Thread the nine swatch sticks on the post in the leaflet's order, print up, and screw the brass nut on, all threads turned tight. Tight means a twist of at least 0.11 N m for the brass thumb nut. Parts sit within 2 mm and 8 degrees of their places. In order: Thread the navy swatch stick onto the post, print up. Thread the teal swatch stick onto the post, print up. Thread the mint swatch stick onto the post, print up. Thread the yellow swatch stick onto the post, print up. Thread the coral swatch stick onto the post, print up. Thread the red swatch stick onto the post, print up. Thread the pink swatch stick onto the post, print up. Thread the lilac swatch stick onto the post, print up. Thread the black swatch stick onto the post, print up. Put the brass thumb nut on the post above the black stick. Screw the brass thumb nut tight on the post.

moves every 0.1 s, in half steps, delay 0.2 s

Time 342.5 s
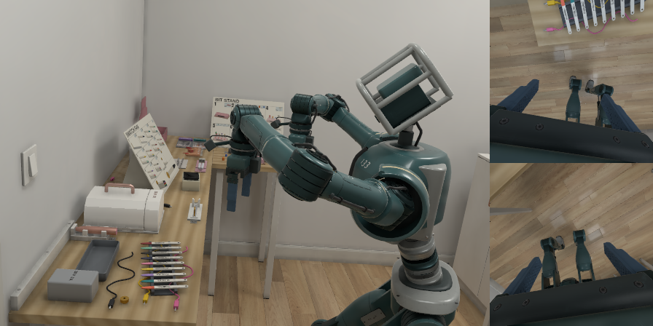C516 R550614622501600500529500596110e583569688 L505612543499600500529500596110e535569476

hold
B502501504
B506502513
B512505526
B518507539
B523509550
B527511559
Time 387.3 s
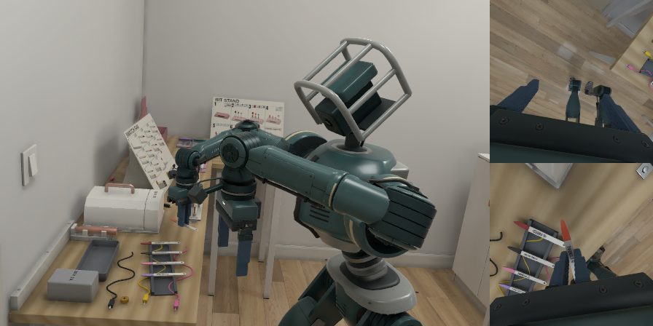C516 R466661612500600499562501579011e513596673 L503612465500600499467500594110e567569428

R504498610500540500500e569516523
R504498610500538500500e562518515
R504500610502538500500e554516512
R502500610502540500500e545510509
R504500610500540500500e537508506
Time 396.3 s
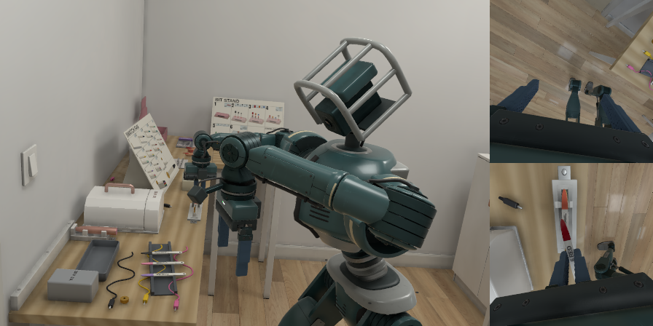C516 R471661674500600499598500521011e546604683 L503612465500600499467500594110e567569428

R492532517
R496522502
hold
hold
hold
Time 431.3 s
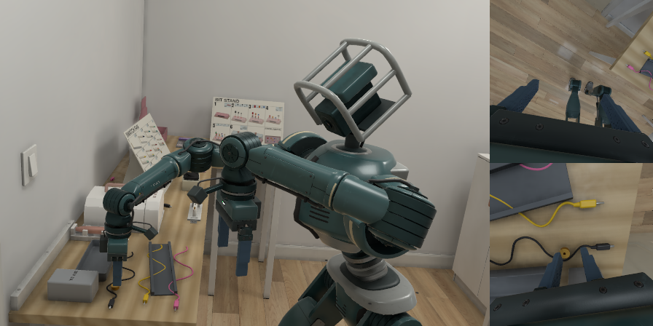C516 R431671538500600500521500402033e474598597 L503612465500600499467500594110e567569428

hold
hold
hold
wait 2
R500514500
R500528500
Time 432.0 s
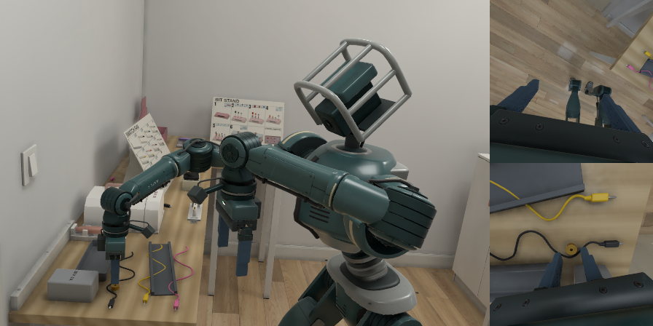C516 R430672540500600500523500403033e474599599 L503612465500600499467500594110e567569428

R500530500
R500522500
R500512500
hold
hold
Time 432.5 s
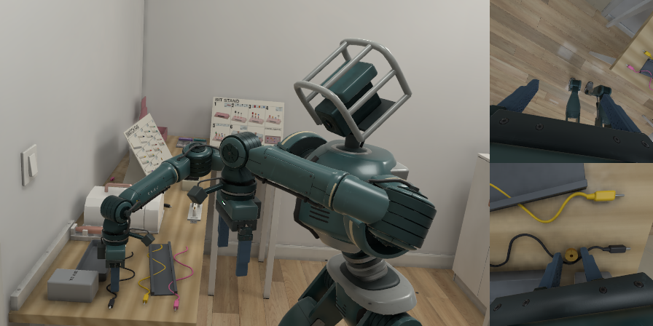C516 R430678540500600500523500403033e474602598 L503612465500600499467500594110e567569428

R502500500500500500480
hold
hold
hold
hold
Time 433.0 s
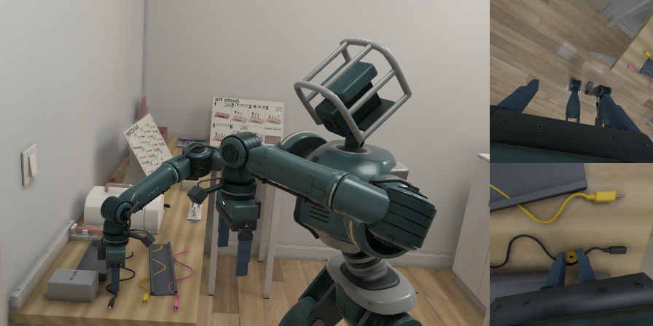C516 R430678540500600500523500403020e474602598 L503612465500600499467500594110e567569428

hold
R498476500500500500490
R500450502
R506430515500490500500
R510424537500478500500
R517444567500460500500e501458580
R526474590500446500500e507470600
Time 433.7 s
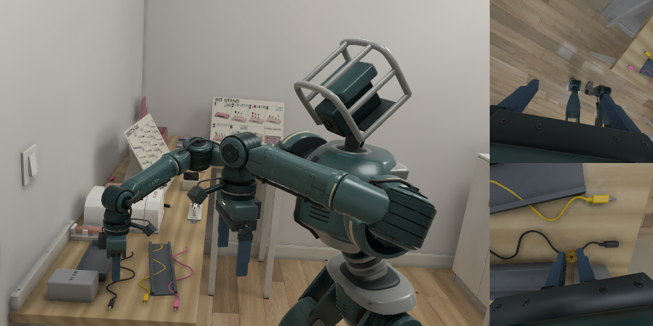C516 R430671541500600500524500403020e473597601 L503612465500600499467500594110e567569428

R529490600500440498500
R529494603502438498500
R529496603502438500500
R529496603502438500500
R529496603502438498500
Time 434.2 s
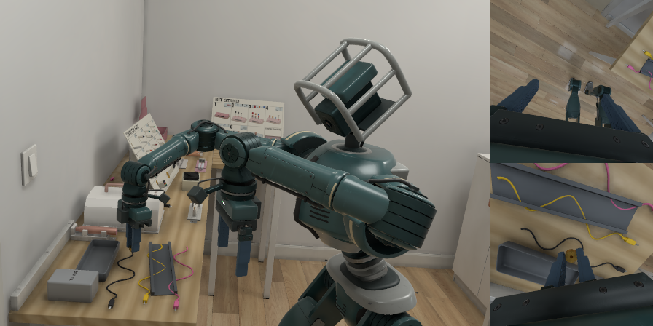C516 R437660565500600500569500427020e477589628 L503612465500600499467500594110e567569428

R529496601502438500500
R529496601500438500500
R529496603502438500500
R529496603502438498500
R529494601502438498500
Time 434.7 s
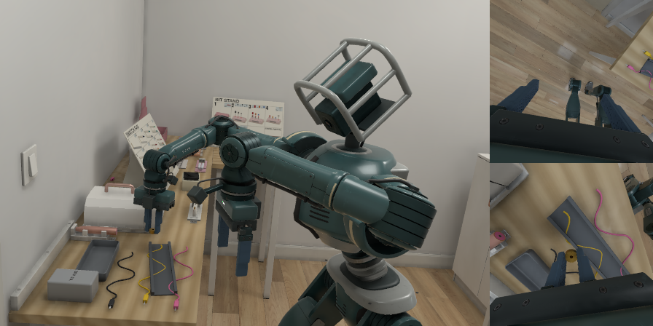C516 R446659593499600500598501478020e490591653 L503612465500600500467500594110e567569428

R529494601502438500500
R529496601502438500500
R529496601500438500500
R529494603500438500500
R529494603502438500500
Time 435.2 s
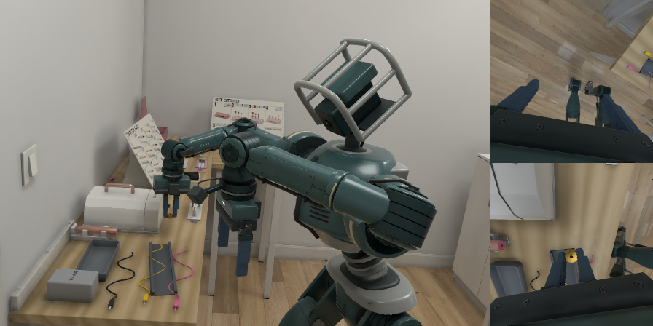C516 R455657621500600500593500536020e510595672 L503612465500600499467500594110e567569428

R529496601502438500500
R529496601502438500500e571524521
R531496601502438498500e566524517
R529496600502438498500e560524512
R526500590502444500500
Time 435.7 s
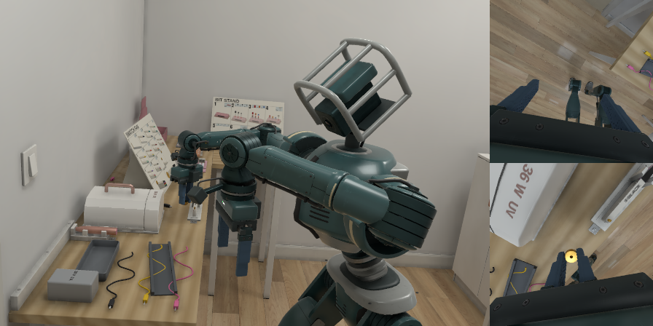C516 R462656647499600499562501579020e532601681 L503612465500600499467500594110e567569428

R519516560502462500500
R509528529502482500500
R501522508
R500508500500498500500
hold
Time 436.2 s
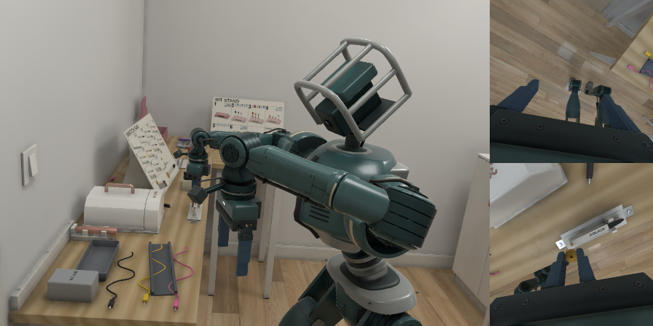C516 R469659668500600500519500598020e543605683 L503612465500600499467500594110e567569428

hold
hold
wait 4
R500514498
R498528498
R498532500
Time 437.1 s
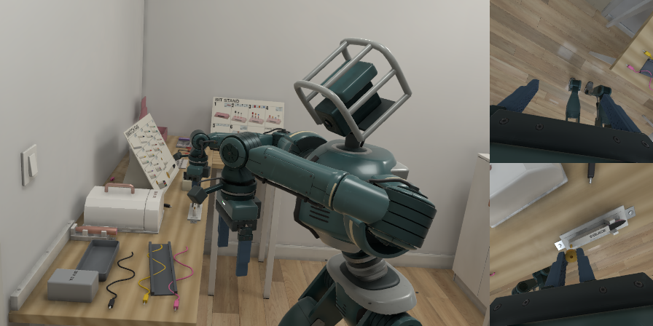C516 R469660669500600500519500598020e543604683 L503612465500600499467500594110e567569428

R500526500
R500518500
R500512500
R500510500
R500510500
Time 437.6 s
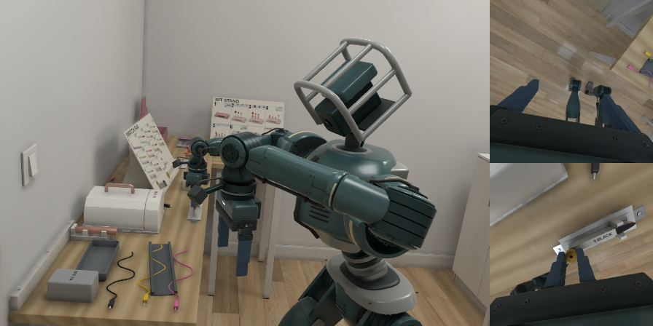C516 R469666668500600500519500598020e542604683 L503612465500600499467500594110e567569428

hold
hold
hold
R500506498500542500500e502506500
R500506498500586500500
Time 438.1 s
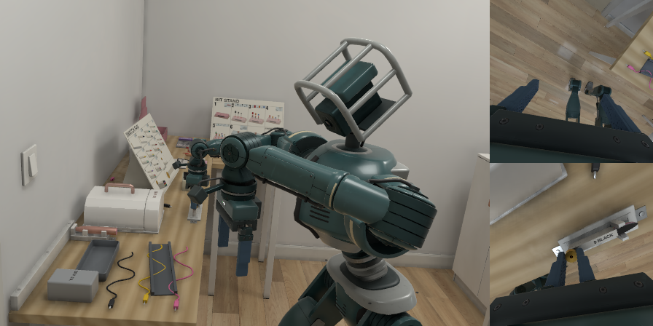C516 R469668668500600500519500598020e542604683 L504612465500600499467500594110e567569428

R500506500498602500500
R500506500498602500500e502504500
R500506498500602500500
R500506498500602500500
R500504498498604502500e502504500
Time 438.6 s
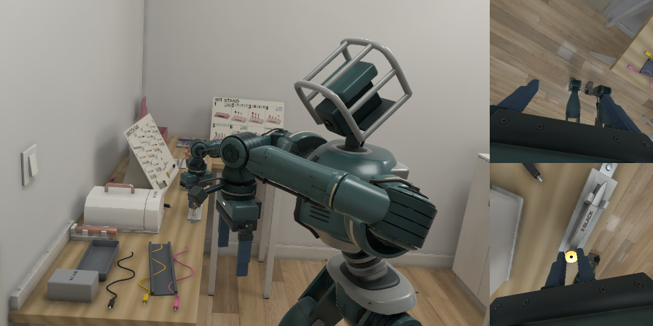C516 R469668668500600500583500555020e542604683 L504612465500600499467500594110e567569428

R500504498498604502500
R500504498498604500500e502506500
R500504498498602500500
R500504498498602500500
R500504498500602502500e502502500
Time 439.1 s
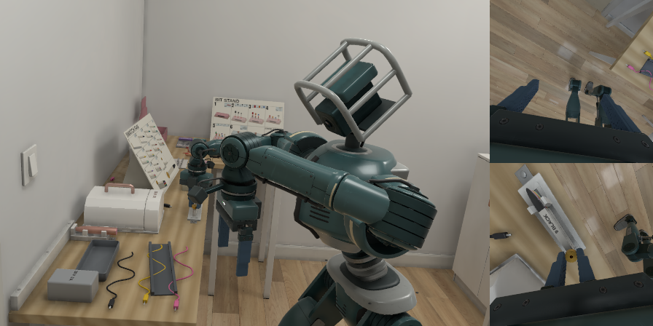C516 R469668668500600500593500462020e542605683 L504612465500600499467500594110e567569428

R500504498500602500500
R498504498498604500500e502506500
R500504498498604502500
R500504498498604502500
R500504498498604500500e502504500
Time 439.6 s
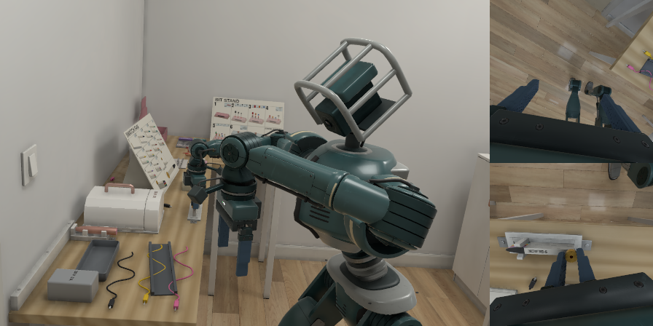C516 R469668668500600500521500402020e542605683 L504612465500600499467500594110e567569428

R498504498498602500500
R500504498498602500500
R500504498498604500500e502504500
R500504498498604500500
R500504498498602500500e502504500
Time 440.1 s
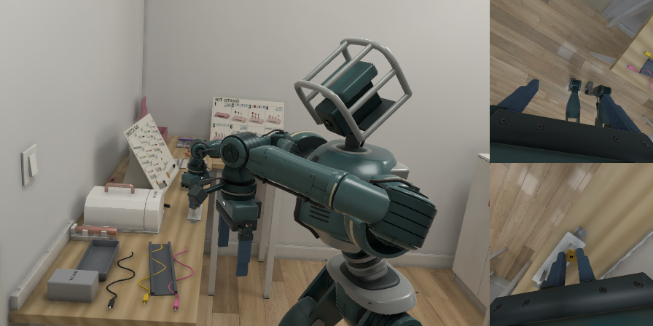C516 R469668668500600500431500427020e542605683 L504612465500600499467500594110e567569428

R500504498498602500500
R500504498498604500500e502504500
R500504498500604500500
R500504498500604500500e502506500
R500504500498602500500
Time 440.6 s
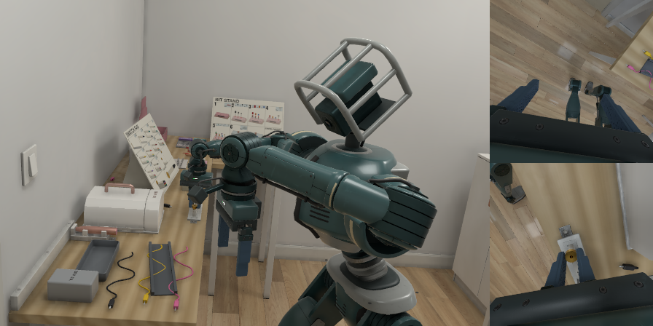C516 R469668668500600500401500516020e543606682 L504612465500600499467500594110e567569428

R500504500498596500500
R500504498500560500500
R500504498500522500500
hold
hold
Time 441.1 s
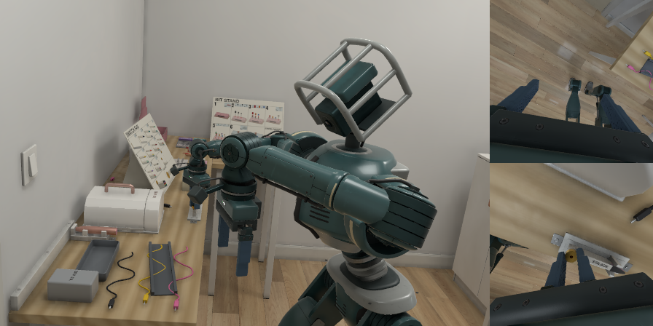C516 R469668668500600500438500579020e542607682 L504612465500600499467500594110e567569428

R500504500498500500510
R500504500498500500509
hold
hold
R500500500500492500500
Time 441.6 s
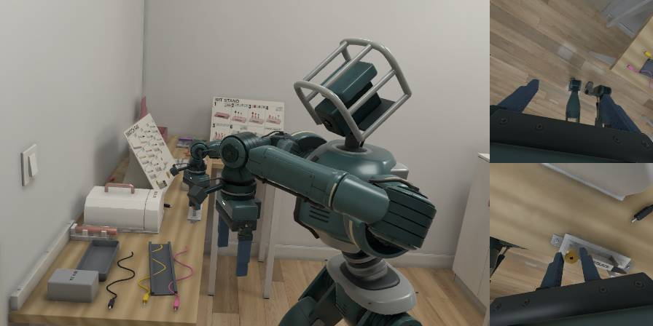C516 R469668668500600500439500579029e542607682 L503612465500600499467500594110e567569428

R500500500500456500500e502504500
R500500498500420500500
R500500500500402500500e500500500
R500500500502398500500
R500500500502398500500e500500500
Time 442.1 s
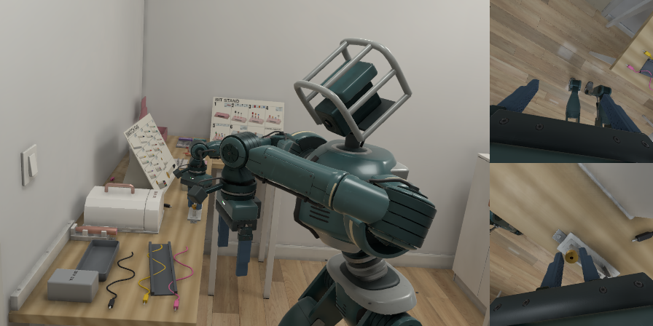C516 R469668668500600500412501548029e543607682 L503612465500600499467500594110e567569428

R500500500500398500500
R500500500500400500500
R500500500500400500500e500500500
R498500500500398500500
R500500500500398500500
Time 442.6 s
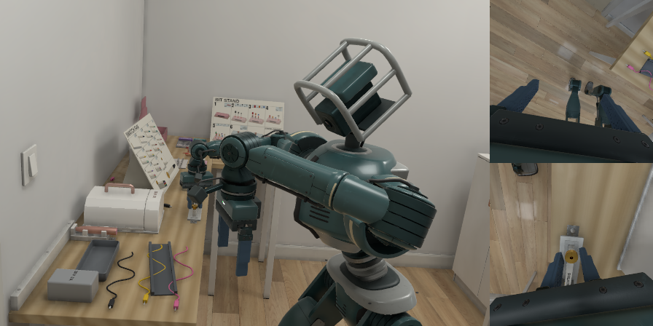C516 R469668668500600500407500464029e542606682 L503612465500600499467500594110e567569428

R500500500500398500500e500498500
R500500500500398500500
R500500500500398500500e502504500
R500500500500398500500
R500500500500398500500
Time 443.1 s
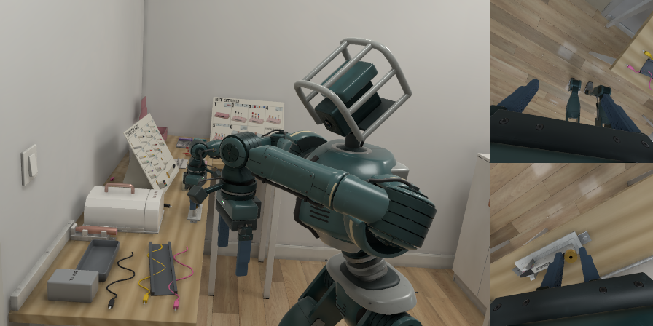C516 R469668668500600500487500401029e542605683 L503612465500600499467500594110e567569428

R500500500500400500500e500498500
R500500500500398500500
R500500500500398500500
R500500500502400500500e500500500
R500500500502398500500
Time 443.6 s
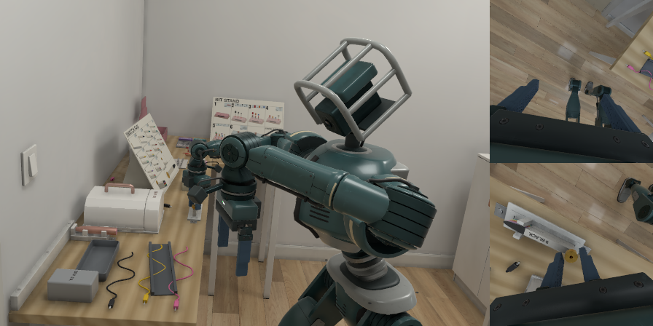C516 R469668668500600500575500434029e542605683 L503612465500600499467500594110e567569428

R500500500500398500500
R500500500500400500500e500500500
R500500500500398500500
R500500500500398500500
R500500500500398500500e500500500
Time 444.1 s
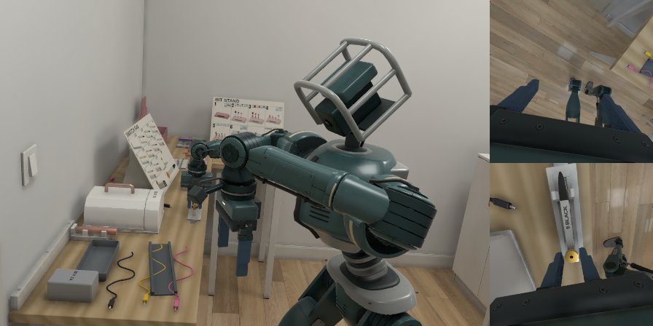C516 R469668668500600500599500514029e542604683 L503612465500600499467500594110e567569428

R500500500500398500500
R500500500502398500500e500500500
R500500500502406500500
R500500500500442500500
hold
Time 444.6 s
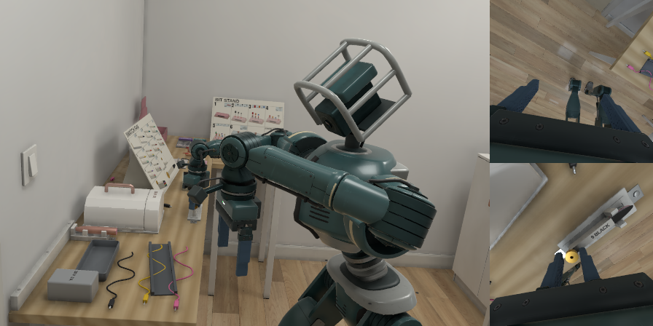C516 R469668668500600500536500593029e542604683 L503612465500600499467500594110e567569428

hold
hold
R500500500500500498484
hold
R500500500500500500500
hold
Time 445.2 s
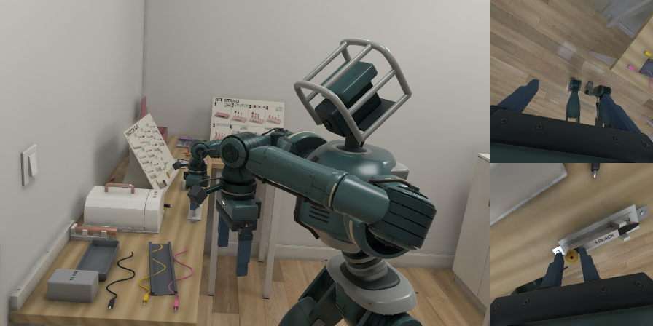C516 R469668668500600500519500598024e542604683 L503612465500600499467500594110e567569428

R500500498500524500500
R500500498500564500500e502504500
R500500498500592500490
R500500500500600500500e502506500
R500500500498602500500
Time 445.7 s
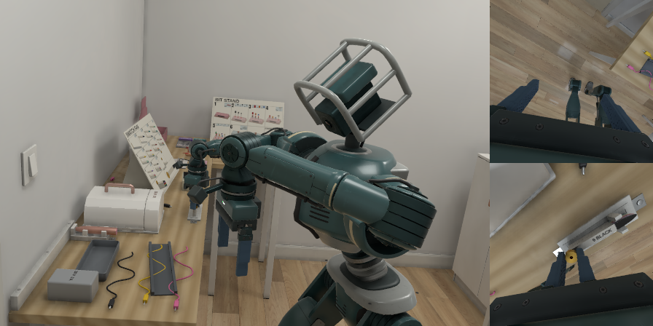C516 R469668668500600500541500591020e542604683 L503612465500600499467500594110e567569428

R500500500498602502500
R500500498500602502500e502504500
R500500498500600500500
R500500498498602500500
R500500498498602500500e502504500
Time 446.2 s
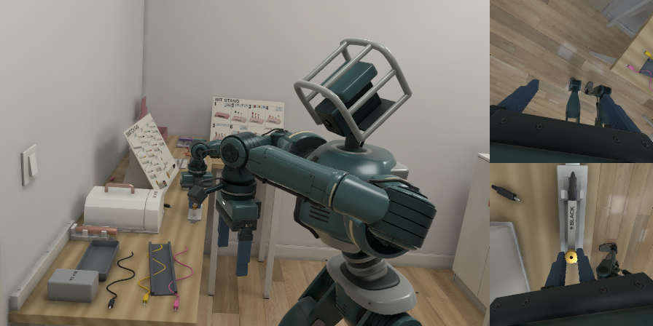C516 R469668668500600500596500527020e542605683 L503612465500600499467500594110e567569428

R500500498498602500500
R500500498498602500500
R500500498500602500500e502504500
R500500498500600500500
R500500498498602502500
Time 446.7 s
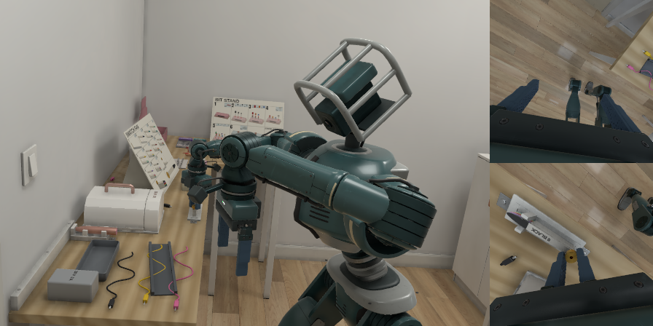C516 R469668668500600500570500429020e542605683 L503612465500600499467500594110e567569428

R500500498498602502500e502504500
R498500498498602500500
R498500498498602500500e500502500
R500500498500600500500
R500500498500602500500e502506500
